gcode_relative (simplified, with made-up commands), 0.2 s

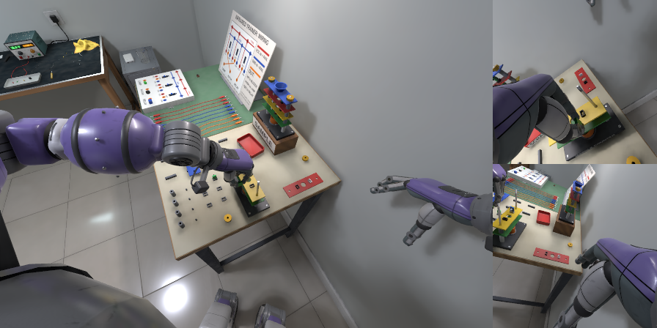R 328 -249 201, -8 15 -99, 91 42 0, 96, tips 15 -12 123, 21 106 124, 4 106 125, -13 107 122. L 344 111 141, 0 0 -100, -66 75 0, 0, tips 15 -36 124, 16 -60 125, 6 -44 64, -10 -42 57. Base. Camera 92 20 606, 56 16 -82, 27 -96 0

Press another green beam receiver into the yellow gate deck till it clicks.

T2 G91 G1 X16.7 Y-20.2 Z-5.6 A0.1 B-0.2 C0.0 S0.2
